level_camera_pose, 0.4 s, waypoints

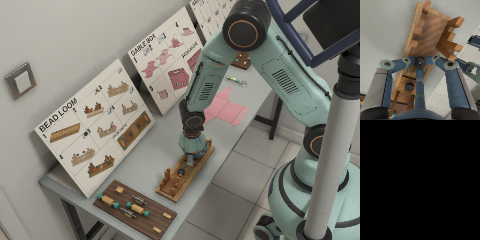R 42 1031 847, 3 99 12, 76 5 -65, 24, tips 0 -20 146, 18 10 146, -17 9 147. Base. Camera 1070, 0 71 71, 100 0 0
R510758462503599512576505435024t500500500i500500500m500500500 B500500500

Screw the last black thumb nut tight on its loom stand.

R510758462506599511558506419004t500521489i473485482m527484480
